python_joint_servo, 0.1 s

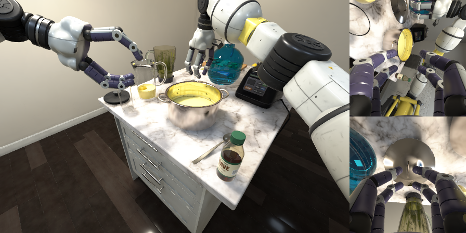R joints 108 7 -84 22 87 -98 -113, 1012 -295 119, 18 2 -98, -61 79 -10, 29, tips 29 -27 234, 29 28 235, -29 28 235, -29 -28 235. L joints 117 45 -99 94 -26 49 -50, 724 54 252, 7 -90 -44, 3 -44 90, 70, tips 29 48 234, 29 -48 234, -29 -48 235, -29 48 234. Torso joints 445. Camera 163 -14 416, 80 -13 -58, -16 -99 0
right.servo_j([1.878, 0.127, -1.470, 0.383, 1.524, -1.713, -1.977])
right.gripper.move(0.029)
right.move_thumb(0.029, -0.027, 0.234)
right.move_index(0.029, 0.028, 0.235)
right.move_middle(-0.029, 0.028, 0.235)
right.move_ring(-0.029, -0.028, 0.235)
left.servo_j([2.043, 0.777, -1.723, 1.646, -0.460, 0.856, -0.879])
left.gripper.move(0.070)
left.move_thumb(0.029, 0.048, 0.234)
left.move_index(0.029, -0.048, 0.234)
left.move_middle(-0.029, -0.048, 0.235)
left.move_ring(-0.029, 0.048, 0.234)
torso.move(0.445)

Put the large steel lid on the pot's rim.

right.servo_j([1.875, 0.133, -1.470, 0.397, 1.523, -1.712, -1.971])
right.gripper.move(0.024)
right.move_thumb(0.029, -0.023, 0.234)
right.move_index(0.029, 0.023, 0.235)
right.move_middle(-0.029, 0.023, 0.235)
right.move_ring(-0.029, -0.023, 0.235)
left.move_middle(-0.029, -0.048, 0.234)
